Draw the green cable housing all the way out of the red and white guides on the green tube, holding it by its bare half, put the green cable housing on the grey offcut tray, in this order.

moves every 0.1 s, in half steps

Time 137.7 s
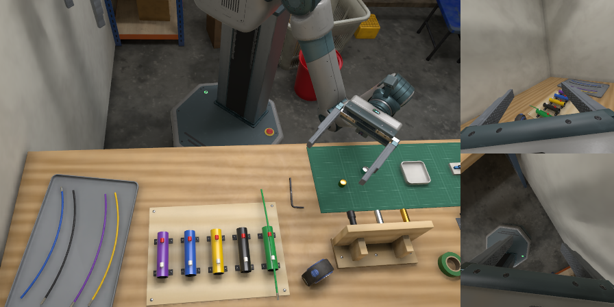C558 R399694490500600500419500559128e373591562 L568669351435507425424501565128e606738441

R501498502 L501498502
R501494502 L501494502
R501484502e499484498 L501484502e500484500
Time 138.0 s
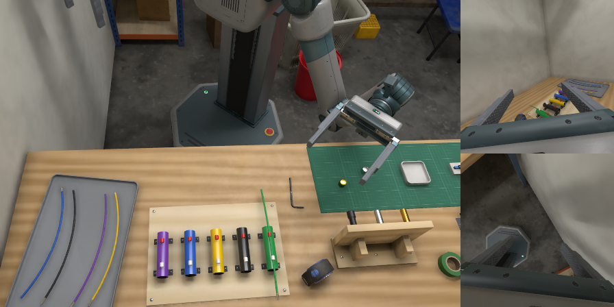C558 R399694490500600500419500559128e373591562 L568669351435507425424501565128e606738441

R501468502e499468498 L501468502e498468501
R501450502e499452498 L500450503e500452500
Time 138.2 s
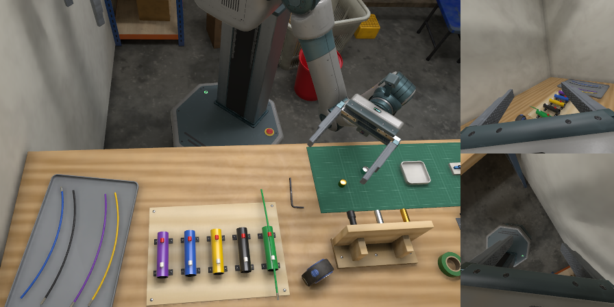C558 R399692490500600500419500559128e373588563 L568666351435507425424501565128e606736441

R500438503e503444503 L500438503e505444493
R500436503e503444503 L500434503e505442491
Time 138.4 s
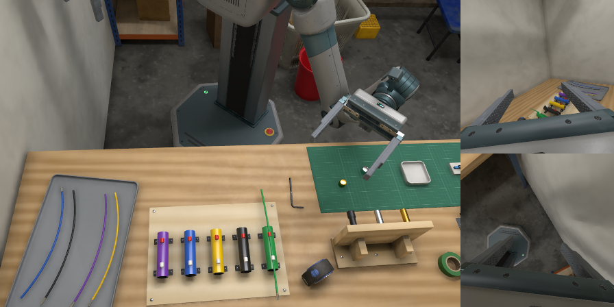C558 R399687490500600500419500559128e373584563 L568662351435507425424501565128e606731441

R501440502e501446502 L501440502e502444493
R501444502e500446500 L501442502e500446497
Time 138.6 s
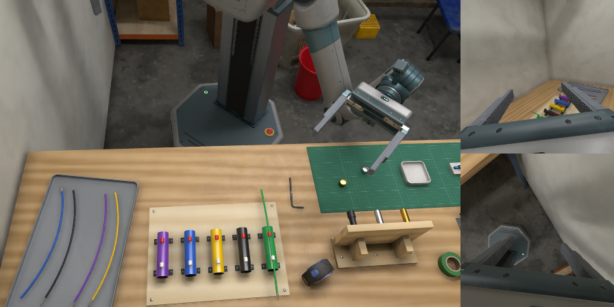C558 R399682490500600500419500559128e374579563 L568656351435507425424501565128e607726440

R501446502e500446497 L501446502e498448501
R501446502e500446497 L501444502e500448500
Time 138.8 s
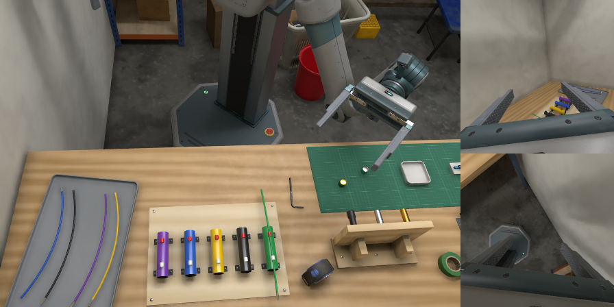C558 R399677490500600500419500559128e374574563 L568651351435507425424501565128e607722440

R501448502e500448497 L503448503e498448501
R501448502e499448498 L503448503e498450501
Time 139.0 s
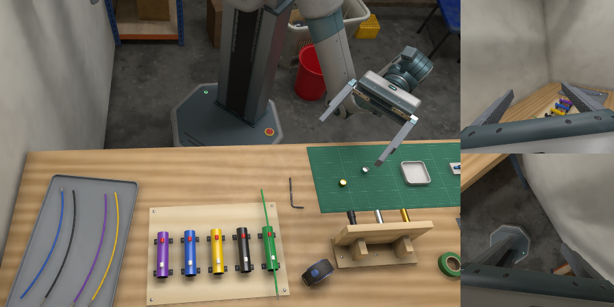C558 R399672490500600500419500559128e374570563 L568647351435507425424501565128e607717440

R501448502e499448498 L501448502e497450503
R501456502e496450495 L501454502e493452508
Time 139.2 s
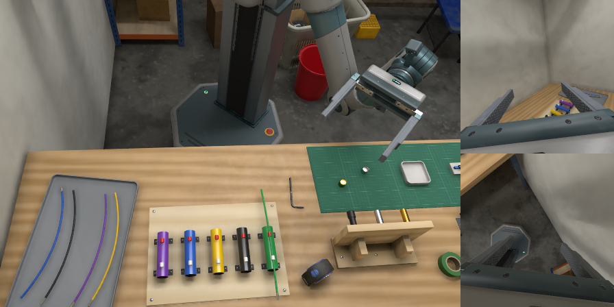C558 R399668490500600500419500559128e374565563 L568643351435507425424501565128e607713440

R501468502e495462494 L501468502e492464509
hold
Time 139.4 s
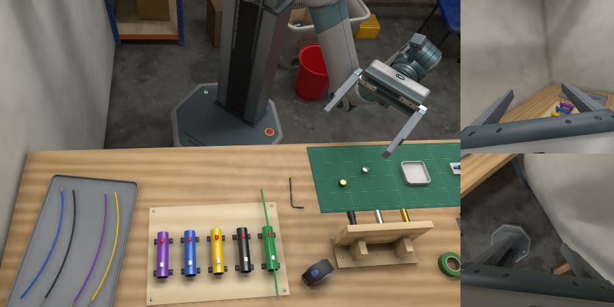C558 R399665490500600500419500559128e373561563 L569639351435507425424501565128e606709441

hold
R500498503
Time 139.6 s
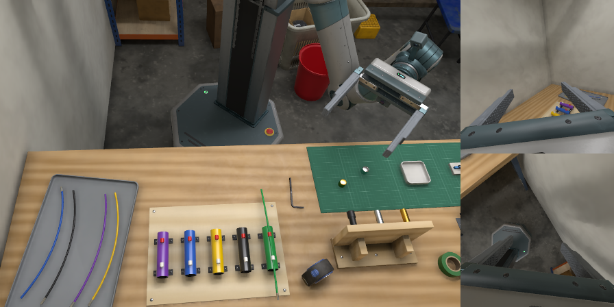C558 R399664490500600500419500559128e373561562 L568639351435507425424501565128e606708441

hold
hold
L497512503503500500460
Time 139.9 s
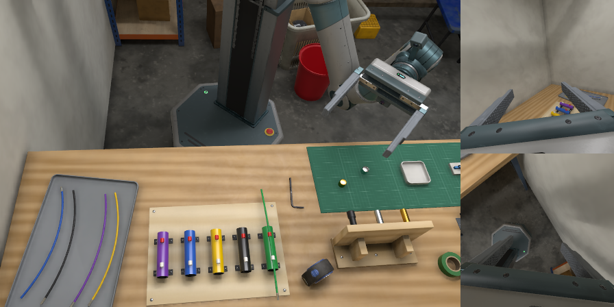C558 R399664490500600500419500559128e373561563 L568639351435507425424501565128e606708441

L493530501506500501460
L486562498513498503460
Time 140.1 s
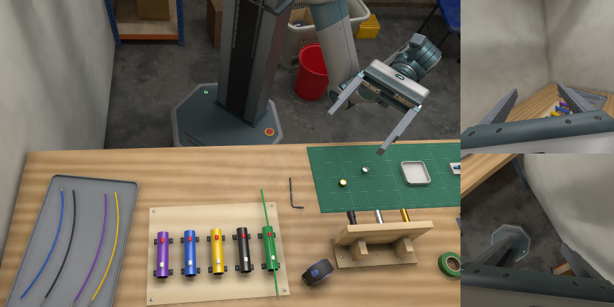C558 R399664490500600500419500559128e373561563 L568641351435508425424500566092e605709442

L480590498518496503460
L475612497525494506462
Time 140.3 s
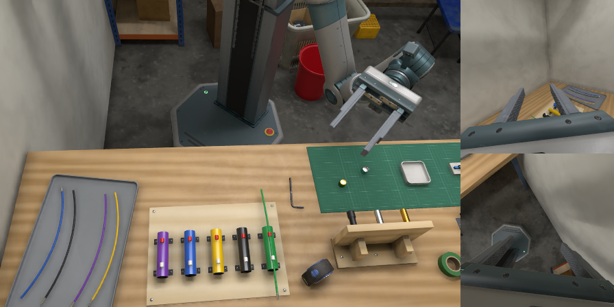C558 R399664490500600500419500559128e373561563 L566648350435511425424496565054e602712446

L472626497531494506500
L472630497538494508500e454528548
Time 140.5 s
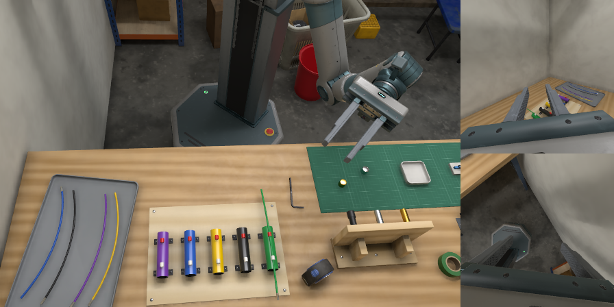C558 R399664490500600500419500559128e373561563 L564658350436516424423489563045e598715451

L472630497542494507500e458522537
L472622497545494508500
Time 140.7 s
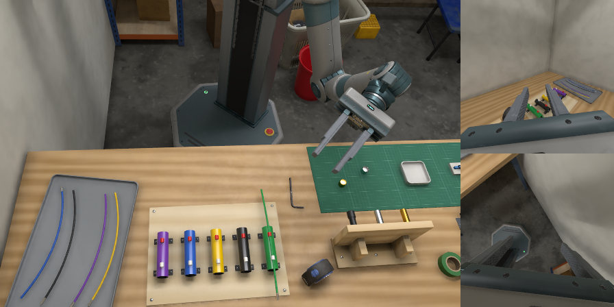C558 R399664490500600500419500559128e373561563 L561670349437523426422480560045e594717455

L473612499545492508500
L476602499546492506500
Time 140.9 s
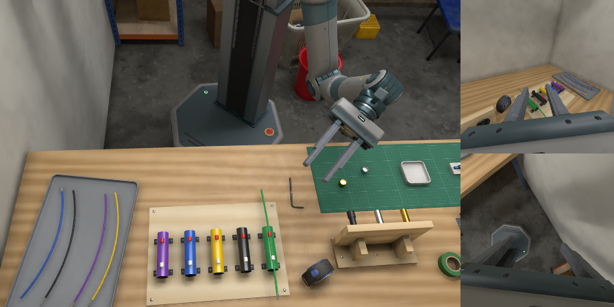C558 R399664490500600500419500559128e373561562 L559680349438531428422470555045e591718457

L478594498546492506500
L479586496546492506500
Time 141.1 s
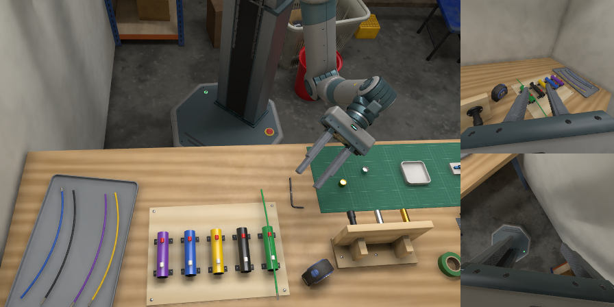C558 R399664490500600500419500559128e373561562 L557689349439540432421462548045e590719457

L479580496546492509500e482502478
L480574498546492509500e481502474
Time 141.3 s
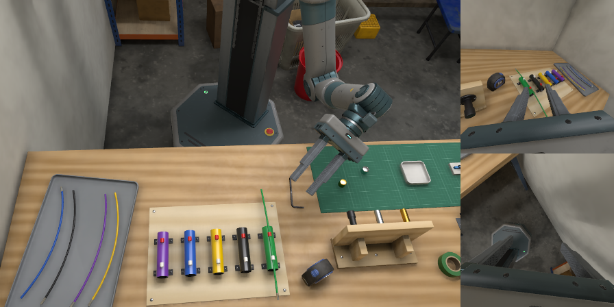C558 R399664490500600500419500559128e373561563 L555696348439547436421453540045e589719456

L480570501546492509500e483500470
L480564501545492508500e487496464
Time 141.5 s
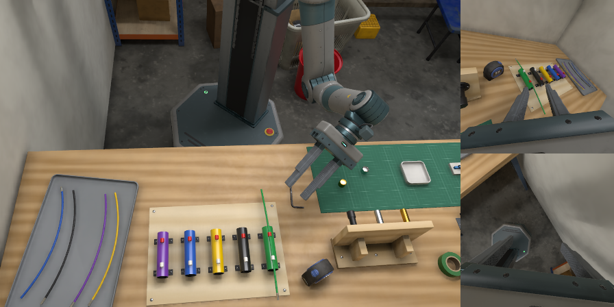C558 R399664490500600500419500559128e373561563 L553702348439553441422446532045e587719453

L480558501545492508500
L480550498542494507500
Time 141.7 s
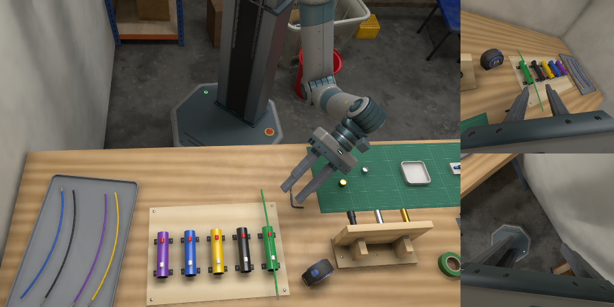C558 R399664490500600500419500559128e373561563 L551708348439559447423440522045e586719451

L482542497539494507500
L486530498532496505500
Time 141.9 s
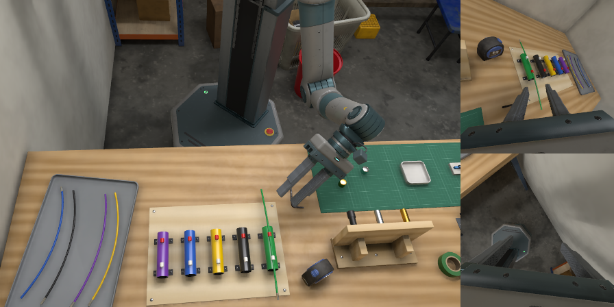C558 R399664490500600500419500559128e373561563 L549712347438564454424436514045e586718447

L489518499522496502500e510490474
L494508499e514492486
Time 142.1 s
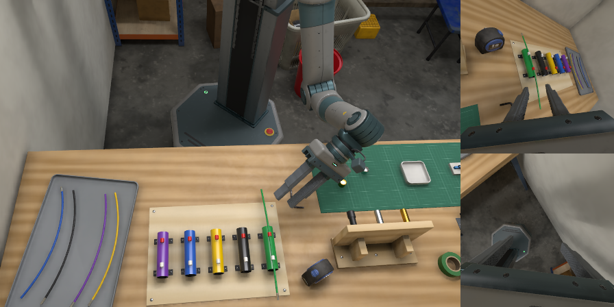C558 R399664490500600500419500559128e373561563 L548714347438566458425434507045e586717445

L498502501506500501500
hold
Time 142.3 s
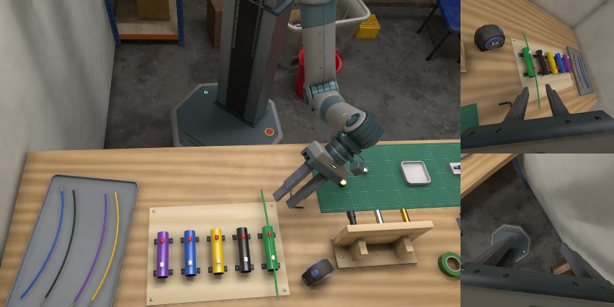C558 R399664490500600500419500559128e373561563 L547714347438567460425434506045e587717444

hold
hold
hold
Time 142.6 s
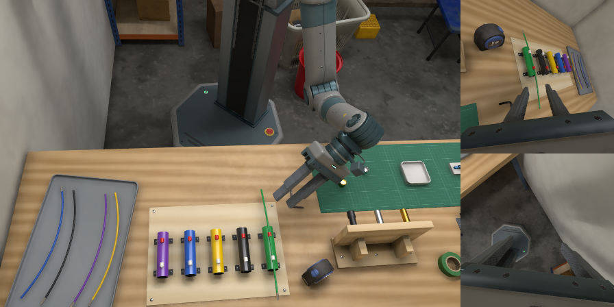C558 R399664490500600500419500559128e373561563 L547714347438567460425434506045e587717444

hold
hold
L503498503
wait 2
L501498502
hold
L500498500500500500479
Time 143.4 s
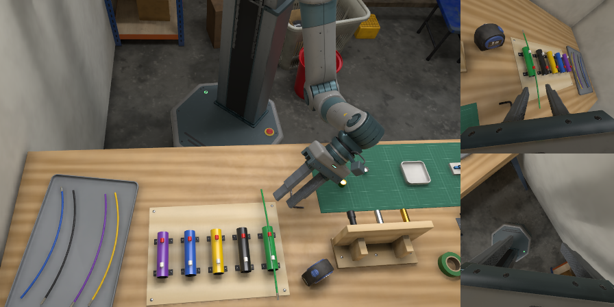C558 R399664490500600500419500559128e373561563 L548714347438567460425434506045e587717444

L496504498
L488514494500498500500
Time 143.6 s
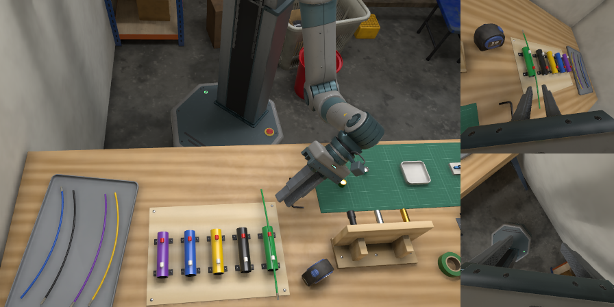C558 R399664490500600500419500559128e373561563 L547714347438567460425434506024e587717444

L477526488
L467536481
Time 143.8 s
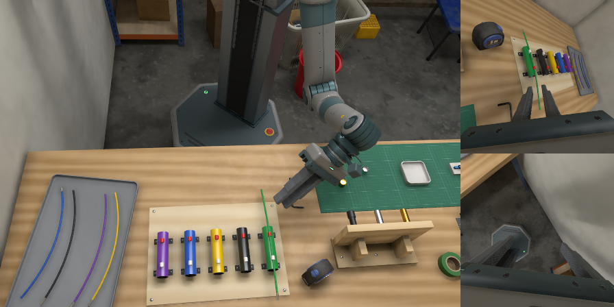C558 R399664490500600500419500559128e373561563 L546717346438567460425434505024e586717444

L464540478500498500500
L467538478
